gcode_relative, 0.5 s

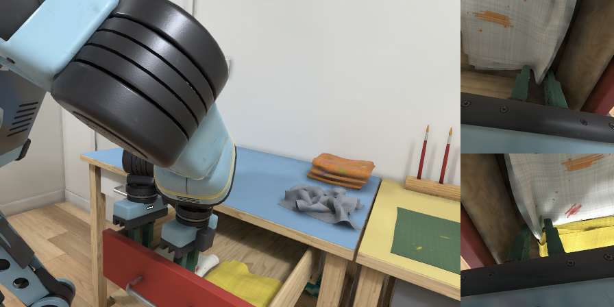R 396 -130 690, -8 -1 -100, 71 70 -7, 23. L 307 -36 689, -2 -9 -100, -71 -70 7, 23. Base. Camera 344 -605 1058, 24 94 -23, 97 -23 9

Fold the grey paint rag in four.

T1 G91 G1 X-0.7 Y-0.4 Z22.9
T2 G91 G1 X-0.7 Y0.0 Z22.9
